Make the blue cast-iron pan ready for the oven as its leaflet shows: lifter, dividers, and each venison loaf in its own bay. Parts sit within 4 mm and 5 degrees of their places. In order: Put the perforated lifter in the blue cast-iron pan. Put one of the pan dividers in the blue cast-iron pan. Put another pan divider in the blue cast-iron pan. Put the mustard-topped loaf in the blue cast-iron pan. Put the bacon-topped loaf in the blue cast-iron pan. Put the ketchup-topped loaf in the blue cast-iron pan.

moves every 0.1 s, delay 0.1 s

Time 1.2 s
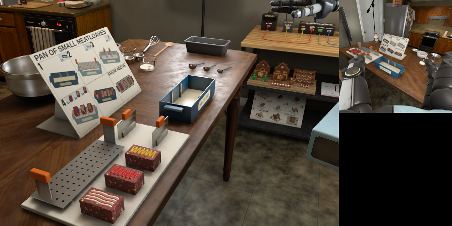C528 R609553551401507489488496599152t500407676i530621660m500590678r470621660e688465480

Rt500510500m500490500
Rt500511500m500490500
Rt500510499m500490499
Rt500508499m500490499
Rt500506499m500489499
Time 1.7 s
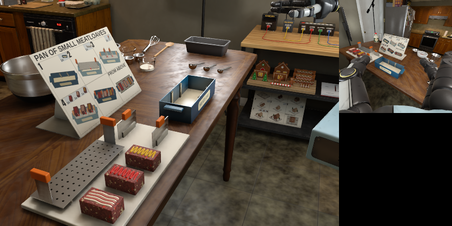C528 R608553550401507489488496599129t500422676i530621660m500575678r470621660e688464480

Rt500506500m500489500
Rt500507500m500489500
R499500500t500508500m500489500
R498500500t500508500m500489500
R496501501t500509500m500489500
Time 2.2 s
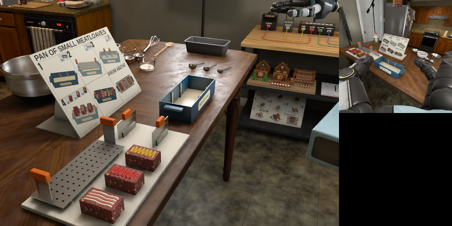C528 R608553550401507489488496599104t500431676i530621660m500558678r470621660e688464480

R494502501499500499500t500509500m500488500
R492502502t500509500m500488500
R490502502499500498500t500509500m500488500
R488503503499500498500t500509500m500488500
R486504503499500498500t500509500m500488500
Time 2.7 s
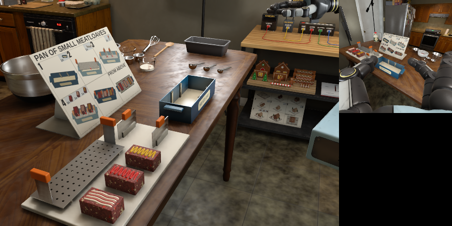C528 R604555551401509488488498599075t500443676i530621660m500541678r470621660e686465481

R484504503498500498500t500509500m500489500
R482504503498500498500t500510500m500496500
R479505503498500497500t500511500m500496500
R478506504498500497500t500512500
R476506504498501497500t500512500
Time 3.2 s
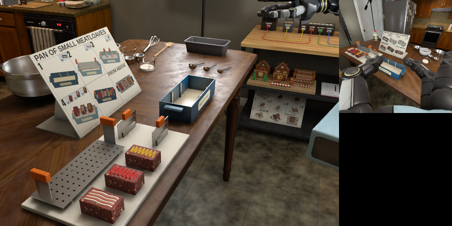C528 R594557553402513487488502599050t500456676i530621660m500530678r470621660e683465485

R475506503498501496500t500504500
R473507502498501496500t500505499i500502498m500491498r500502498
R471507502498501496500t500502500i500504496m500500501r500504496
R469508503497501496500t500505500i500504496m500501501r500504496
R468508502497500496500t500507499i500504497m500495499r500504497
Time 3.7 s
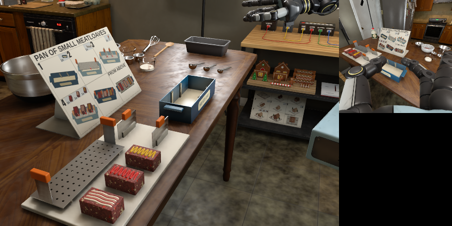C528 R580561555402518487489507599037t500465676i530620661m500525678r470620661e677465489

R467508500497500495500t500504500i500503497m500502500r500503497
R466508499497501495500i500505496r500505496
R464508498497502495500
R463509497497502495500i500502498r500502498
R462510496497501495500
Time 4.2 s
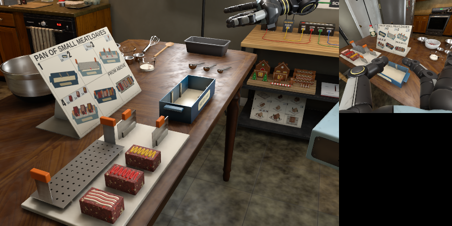C528 R561566555404525487490514598035t500470676i530624657m500528678r470624657e668466494

R461510494497501495500
R460510493497502494500
R460509491497502494500
R459509489498502494500
R459510488497502494500
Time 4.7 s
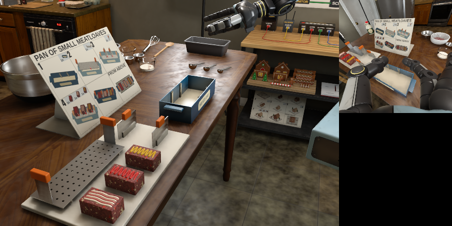C528 R540572552407534486493521597035t500470676i530625657m500528678r470625657e658467499

R460510486497502494500
R460510485497502494500e480501504
R460510483497502494500
R461510481497502494500
R461510479498502494500
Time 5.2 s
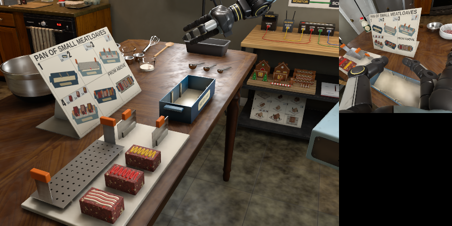C528 R518578545411543486499528596035t500470676i530625657m500528678r470625657e646468502

R462510477498503494500
R463510476497503494500
R465510474497502494500
R466509473498502494500
R467509472498503494500
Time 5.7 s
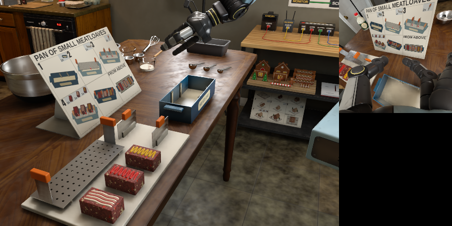C528 R498584532415551487505533594035t500470676i530625657m500528678r470625657e632468503

R468509471498503494500
R469509469499502494500
R471509469499502494500
R474508468498503494500
R476508468498503494500e479502496
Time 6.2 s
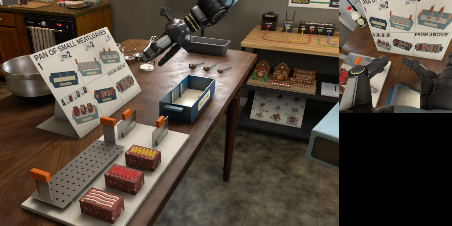C528 R481589516421560489513535593035t500470676i530625657m500528678r470625657e618469501

R477508467499503495500e480502496
R478508468499503495500e478502494
R480507466499502495500e478501491
R482507467500502495500e479501491
R484507467500502495500e480501491
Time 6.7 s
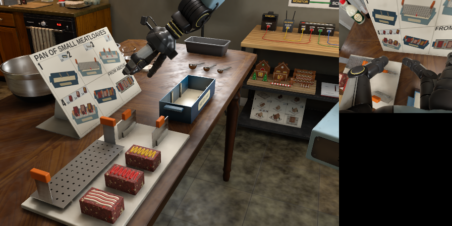C528 R469594499426567490521536591035t500470676i530625657m500528678r470625657e606470498

R486507468499502495500
R487506468499502495500
R489506469500502495500e483501490
R491506470500502496500e484502492
R492506470500502496500e484501492
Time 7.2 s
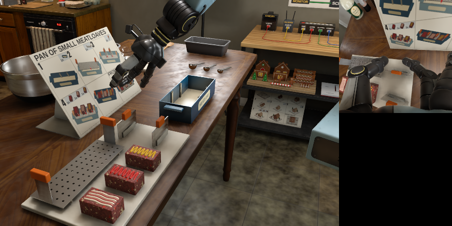C528 R462597482432573493528535589035t500470676i530625657m500528678r470625657e596470493

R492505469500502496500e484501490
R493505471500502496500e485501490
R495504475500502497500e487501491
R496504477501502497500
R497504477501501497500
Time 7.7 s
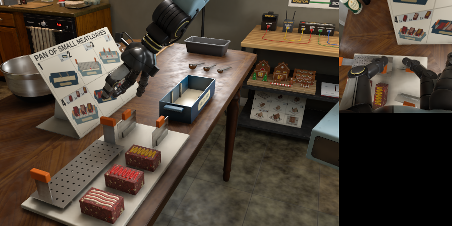C528 R458600468436577495534533588035t500470676i530625657m500528678r470625657e588471488

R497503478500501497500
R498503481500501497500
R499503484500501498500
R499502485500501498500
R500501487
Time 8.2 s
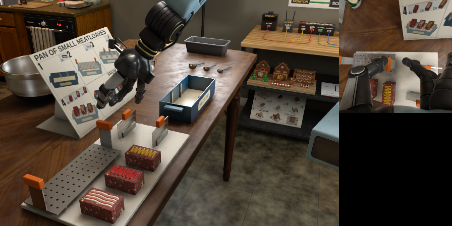C528 R457602458440580497537531588035t500470676i530625657m500528678r470625657e583471484

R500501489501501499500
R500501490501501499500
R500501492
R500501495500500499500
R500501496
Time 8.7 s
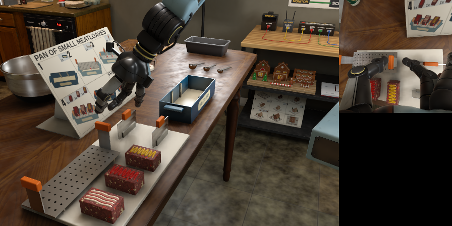C528 R457602453442581499539529587035t500470676i530625657m500528678r470625657e580471481

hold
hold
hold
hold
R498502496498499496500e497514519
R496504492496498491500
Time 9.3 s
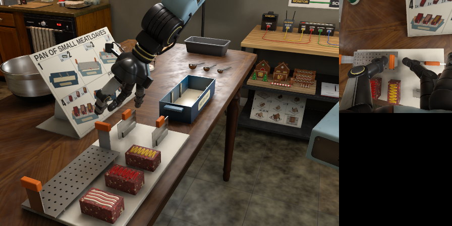C528 R457603451442582498539529587035t500470676i530625657m500528678r470625657e580471480

R495506492495497490500
R496508490495496490500
R497510490496497491500
R497514494497498494500
R498515497
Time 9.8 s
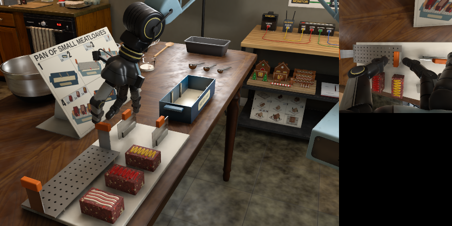C528 R455607447457590490540529587035t500470676i530625657m500528678r470625657e575486496

R500515499
R501514500
R500510500
R500504500
hold
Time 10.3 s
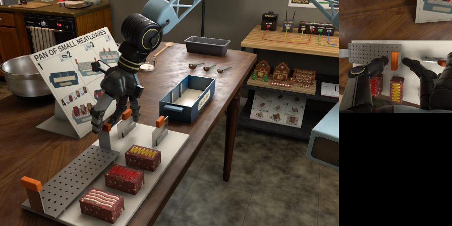C528 R454614446458590489540529587035t500470676i530625657m500528678r470625657e571491498

hold
Rt500501500
Rt500504500m500496500
Rt500505500m500495500
Rt500505500
Rt500505500m500495500
Rt500505500m500495500
